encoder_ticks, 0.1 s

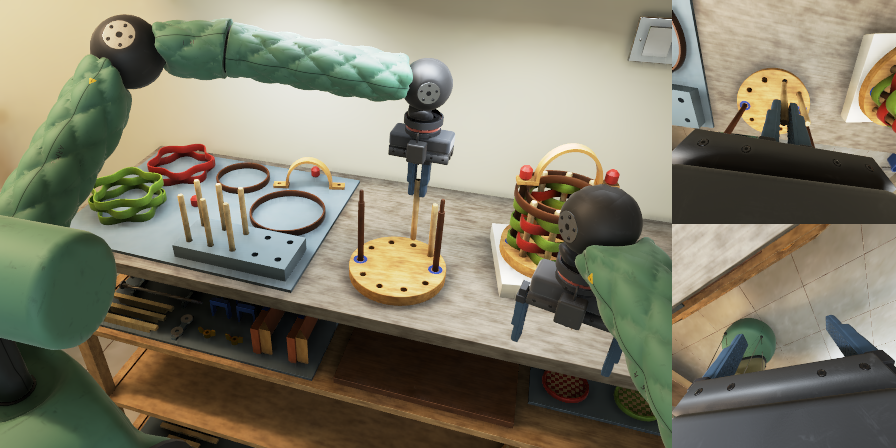R joints 117 83 -87 123 -71 112 -136, 524 -486 138, 0 0 -100, 0 -100 0, 110. L joints 130 7 -116 81 132 -80 71, 775 -151 160, 0 1 -100, 17 -99 -1, 11. Torso joints 353. Camera -93 -517 718, 70 44 -57, 53 -85 -1
3374,2989,1058,3446,1244,3326,502,110,3521,2125,726,2965,3551,1135,2851,11,353

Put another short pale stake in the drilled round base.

3373,2989,1058,3447,1243,3325,501,110,3517,2124,726,2967,3547,1141,2854,0,354
